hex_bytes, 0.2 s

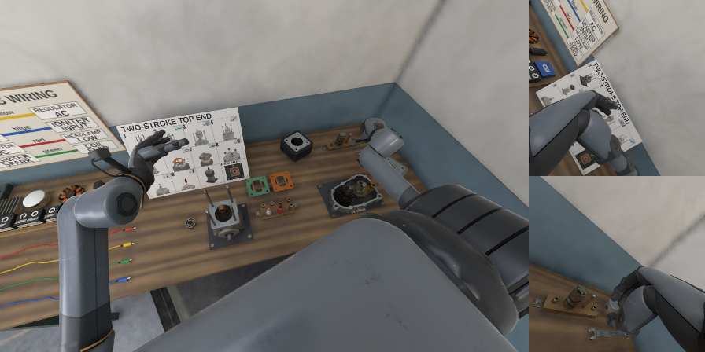R 405 590 586, 15 93 35, 21 -37 90, 20, tips 17 28 123, 25 65 124, 6 65 125, -13 40 67. L -240 382 367, 63 10 77, 74 -40 -55, 96, tips 17 13 122, 29 -106 123, 6 -107 125, -18 -107 121. Base. Camera 739, 0 83 55, 100 0 0

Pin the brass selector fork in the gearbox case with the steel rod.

84B8CF86790C831747CA2800800800800800800800800800800800800800800800800800800000800800800800800800800800800800800800800800800
